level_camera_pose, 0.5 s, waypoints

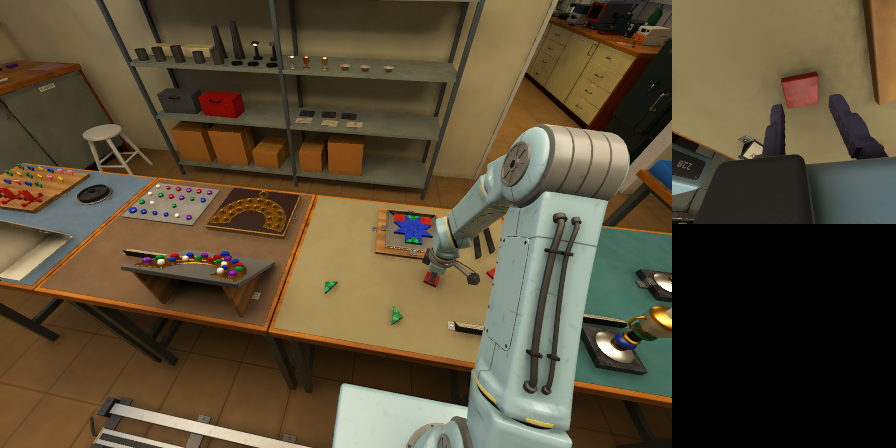R 286 659 438, 0 100 0, 50 0 86, 45. Base. Camera 703, 0 71 71, 100 0 0
R572665359500600500550500586045 B500500500

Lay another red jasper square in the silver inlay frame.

R572671360500600500551500586045
